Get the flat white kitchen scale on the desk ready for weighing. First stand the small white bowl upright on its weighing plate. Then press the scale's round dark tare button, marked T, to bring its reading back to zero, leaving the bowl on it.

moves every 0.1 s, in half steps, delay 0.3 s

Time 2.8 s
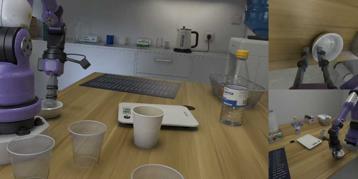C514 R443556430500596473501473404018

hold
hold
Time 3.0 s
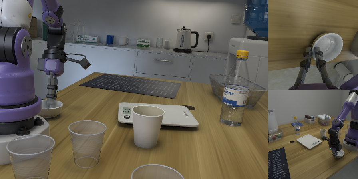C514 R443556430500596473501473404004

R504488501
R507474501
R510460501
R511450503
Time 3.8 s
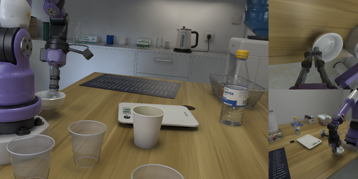C514 R445548430500596474501474404003

R500500500
hold
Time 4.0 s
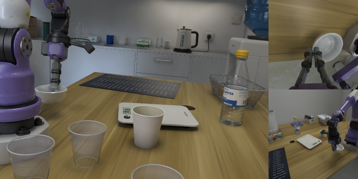C514 R446544431500596473501473404003

R503498500
R518498501500496500500
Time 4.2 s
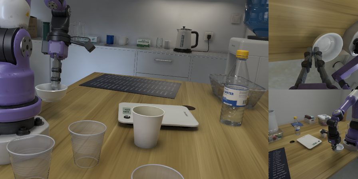C514 R446544430500596473501473404003

R540498505500490500500
R564498508501484499500
R585498512501478499500
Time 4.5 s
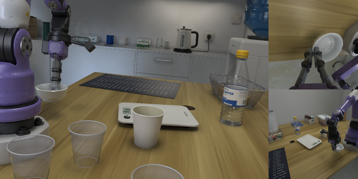C514 R446544430500596473501473404003

R598498513501476499500
R602496512501474499500
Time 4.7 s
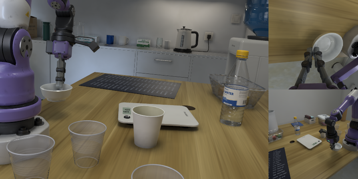C514 R450544431501596473505473404003

R602496512500474497500
R601496513500474497500
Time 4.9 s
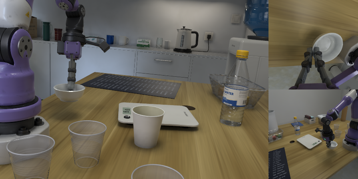C514 R459543432502597474512474404003

R601498513500474497500
R601498513500474497500
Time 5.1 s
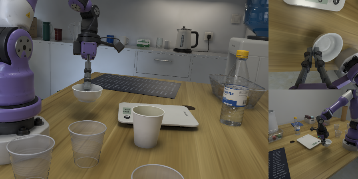C514 R470543434504597475521475406004

R602496512498474496500
R602498512498476496500
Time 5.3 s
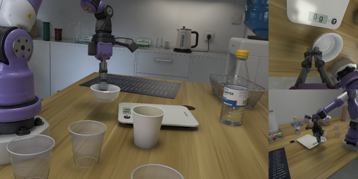C514 R481542435506597476530475408004

R596506512500476497500
R588518512500478497500
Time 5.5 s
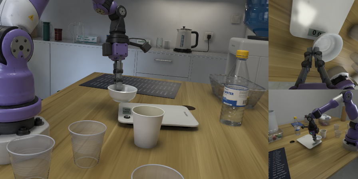C514 R493542436509597476539475411004

R561534508500484497500
R531544505500490497500
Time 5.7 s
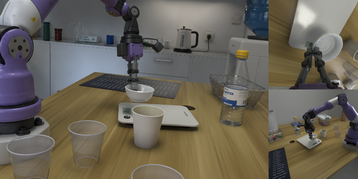C514 R504542438512597477547474415004

R513536504
R504524501
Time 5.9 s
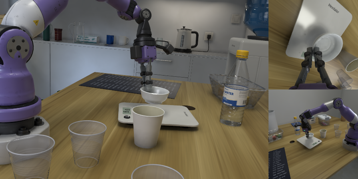C514 R513544439513597478553474420004

R500512500
hold
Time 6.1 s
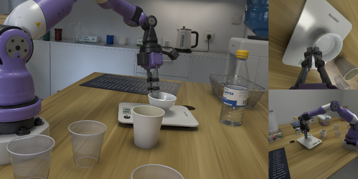C514 R517549439515596478556474422004

hold
hold
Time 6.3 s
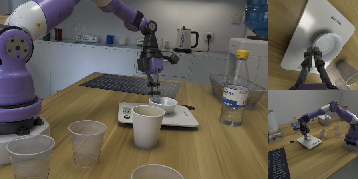C514 R518552439515596478557473422003

R500502500500500500522
hold
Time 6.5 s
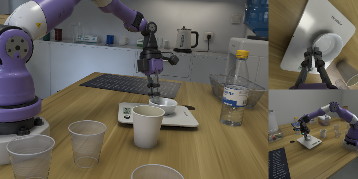C514 R518552439516596478557473422004

hold
hold
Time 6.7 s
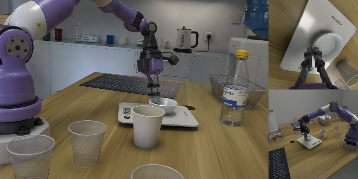C514 R518552439516596478557473422003

hold
hold
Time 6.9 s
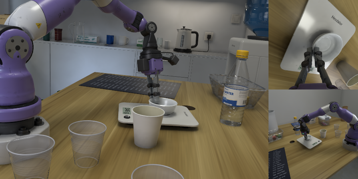C514 R518552439516596478557473422003

hold
hold
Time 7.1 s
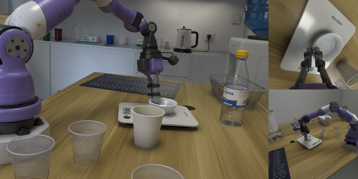C514 R518552439516596478557473422011

R500488503
R496470507
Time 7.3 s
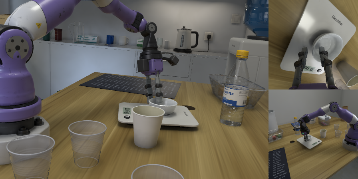C514 R518552439516596478557473422028

R484460496503500503500
R467458474510500507500
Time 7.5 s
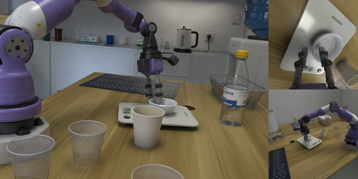C514 R518552439516596478557473422028

R453468447514500511472
R443486426517500514500
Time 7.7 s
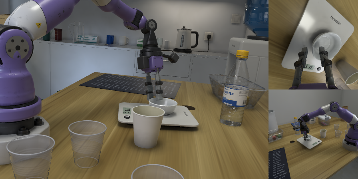C514 R517549440516596478557473422028

R440502418520502516500
R440514421520502516500
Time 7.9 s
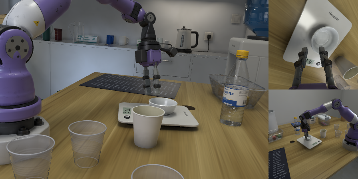C514 R514544438514597482557477421028

R453526439514500514500
R474536467506500508500
